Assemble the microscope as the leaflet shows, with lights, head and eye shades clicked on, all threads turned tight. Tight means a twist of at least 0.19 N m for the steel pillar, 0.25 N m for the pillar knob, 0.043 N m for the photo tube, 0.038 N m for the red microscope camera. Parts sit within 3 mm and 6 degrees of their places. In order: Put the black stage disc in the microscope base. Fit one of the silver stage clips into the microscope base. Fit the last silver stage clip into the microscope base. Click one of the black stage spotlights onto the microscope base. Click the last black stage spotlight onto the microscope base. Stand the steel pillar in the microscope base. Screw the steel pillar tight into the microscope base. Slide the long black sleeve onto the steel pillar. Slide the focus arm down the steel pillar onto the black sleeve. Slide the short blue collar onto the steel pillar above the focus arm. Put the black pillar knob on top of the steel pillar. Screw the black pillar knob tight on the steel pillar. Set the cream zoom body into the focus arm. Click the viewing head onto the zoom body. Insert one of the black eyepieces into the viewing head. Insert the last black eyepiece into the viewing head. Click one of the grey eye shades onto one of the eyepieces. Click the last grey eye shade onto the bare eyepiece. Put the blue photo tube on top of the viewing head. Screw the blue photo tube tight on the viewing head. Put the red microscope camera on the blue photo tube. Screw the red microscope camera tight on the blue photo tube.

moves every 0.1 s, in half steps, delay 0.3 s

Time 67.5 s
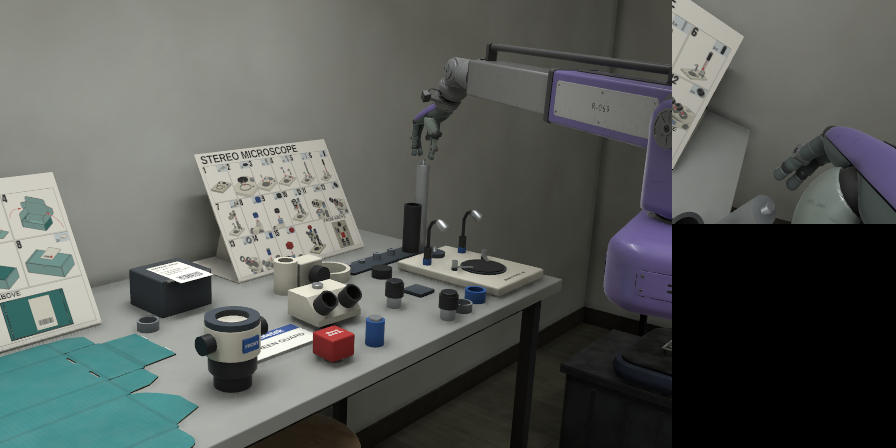C514 R553573717500600500454500589044t515518622i524577623m506577623r491531579l482532570e577523670

R502516499t500507500i499490500m500495500
R502508499i500490500
R501502497t500505500i500491499m500495500
Rt500504500i500496500m500495500
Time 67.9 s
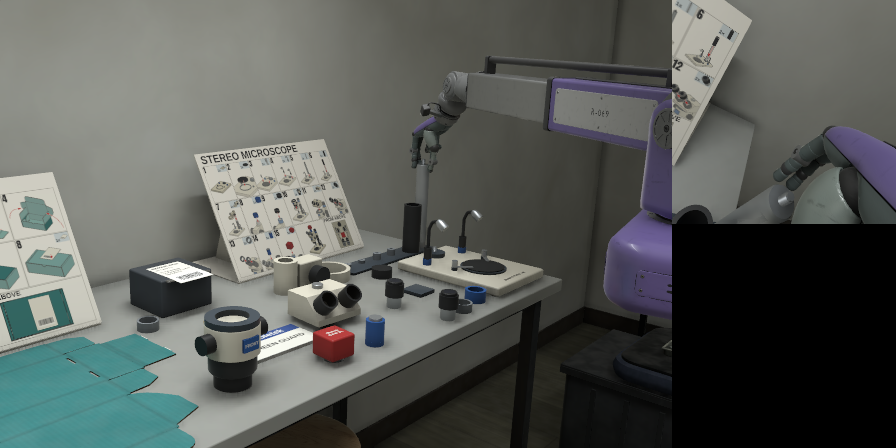C514 R553581717500600500454500589040t515520622i524573623m506576623r491531579l482532570e578530670

Rt500499500m500495500
Rm500495500
Rm500495500
Rm500495500
